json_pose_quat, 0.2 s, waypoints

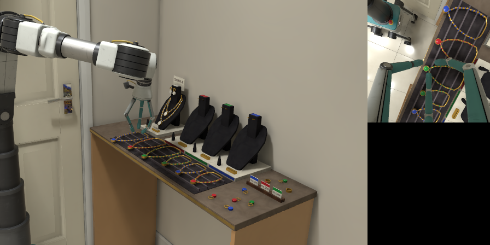R 477 -236 127, 2 18 -98, 98 -22 -2, 32, tips 0 -22 200, 20 11 200, -19 11 200. Base. Camera -541 -1544 722, 66 68 -32, 72 -69 4
{"arm": {"position": [0.477, -0.236, 0.127], "rotation": [0.066, -0.777, -0.623, -0.065], "gripper": 0.032, "thumb": [0.000, -0.022, 0.200], "index": [0.020, 0.011, 0.200], "middle": [-0.019, 0.011, 0.200]}, "base": [0.000, 0.000, 0.000]}

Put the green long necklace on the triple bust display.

{"arm": {"position": [0.481, -0.257, 0.136], "rotation": [0.023, -0.757, -0.652, -0.023], "index": [0.020, 0.012, 0.200]}}
